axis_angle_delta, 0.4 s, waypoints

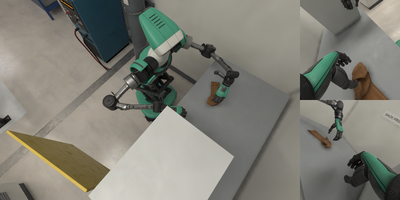R 449 -233 966, 30 22 -93, 75 55 37, 32, tips 15 23 124, 21 70 125, 4 70 125, -13 71 122, -27 72 109. L 580 83 916, -1 9 -100, -18 98 9, 65, tips 15 -7 125, 21 -87 125, 4 -88 126, -13 -87 122, -28 -89 109. Base. Camera 539 -602 1993, -30 28 -91, 76 65 -5

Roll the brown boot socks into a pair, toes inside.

right position: 0.0 0.0 0.0; gripper: 3.2; thumb: 0.0 0.0 0.0; index: 0.0 0.0 0.0; middle: 0.0 0.1 0.0; ring: 0.0 0.1 0.0; little: 0.0 0.1 0.0
left position: 1.2 2.2 -0.8; rotation: -0.11 -0.08 0.99 15.5; gripper: 5.1; thumb: 0.0 -0.3 -0.1; index: 0.0 0.3 0.0; middle: 0.0 0.3 0.0; ring: 0.0 0.4 0.0; little: 0.0 0.3 0.0
base: 0.0 0.0 0.0
